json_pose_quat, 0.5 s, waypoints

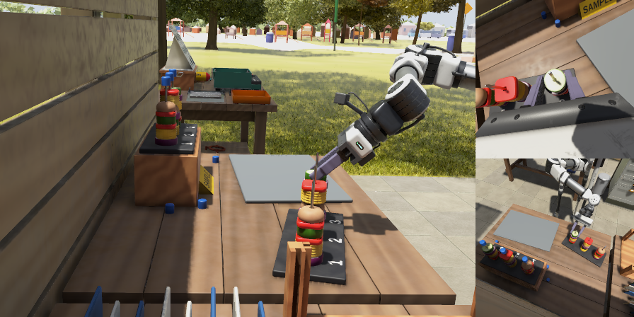R 861 -76 117, 61 -37 -70, -51 -86 1, 40. Base. Camera 1359 780 403, -34 -90 -26, -94 34 3
{"arm": {"position": [0.861, -0.076, 0.117], "rotation": [0.105, 0.890, -0.244, 0.371], "gripper": 0.040}, "base": [0.000, 0.000, 0.000]}

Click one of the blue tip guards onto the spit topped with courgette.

{"arm": {"position": [0.859, -0.076, 0.123], "rotation": [0.105, 0.891, -0.246, 0.367], "gripper": 0.053}}
